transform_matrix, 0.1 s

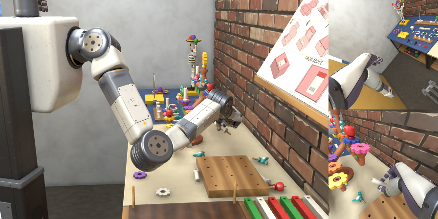R 407 -554 153, 43 31 -85, 77 -62 16, 3, tips 15 33 124, 16 58 126, 7 44 64, -10 41 57, -21 40 52. L 548 299 587, 0 0 -100, -100 0 0, 96, tips 15 12 123, 21 -106 124, 4 -106 125, -13 -107 122, -28 -104 102. Base. Camera -920 -696 601, 93 26 -28, 27 -96 -1
right matrix: 0.482 0.766 0.426 0.407 0.719 -0.623 0.307 -0.554 0.500 0.158 -0.851 0.153; gripper: 0.003; thumb: 0.015 0.033 0.124; index: 0.016 0.058 0.126; middle: 0.007 0.044 0.064; ring: -0.010 0.041 0.057; little: -0.021 0.040 0.052
left matrix: 0.002 -1.000 0.002 0.548 -1.000 -0.002 -0.003 0.299 0.003 -0.002 -1.000 0.587; gripper: 0.096; thumb: 0.015 0.012 0.123; index: 0.021 -0.106 0.124; middle: 0.004 -0.106 0.125; ring: -0.013 -0.107 0.122; little: -0.028 -0.104 0.102
base: 0.000 0.000 0.000

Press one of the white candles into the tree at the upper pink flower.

right matrix: 0.371 0.758 0.537 0.394 0.618 -0.633 0.467 -0.558 0.694 0.159 -0.703 0.210; gripper: 0.000; thumb: 0.017 0.051 0.118; index: 0.019 0.040 0.119; middle: 0.007 0.045 0.063; little: -0.021 0.041 0.051
left matrix: 0.002 -1.000 0.002 0.549 -1.000 -0.002 -0.002 0.299 0.002 -0.002 -1.000 0.587
